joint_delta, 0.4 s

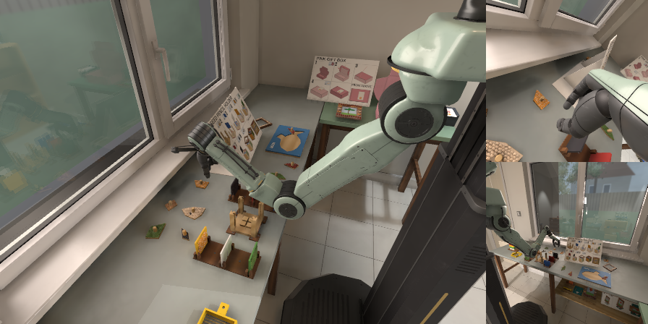R joints 3 29 99 -38 -110 52, 650 -146 134, 0 -1 -100, 26 -97 0, 12, tips 19 34 149, 21 78 151, 8 52 89, -14 48 80. Torso joints 553. Base. Camera 280 617 779, 23 -78 -59, -96 -27 -2

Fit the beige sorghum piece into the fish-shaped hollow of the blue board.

R428603290486516665499t500500500i500500500m500500500r500500500 B500500500
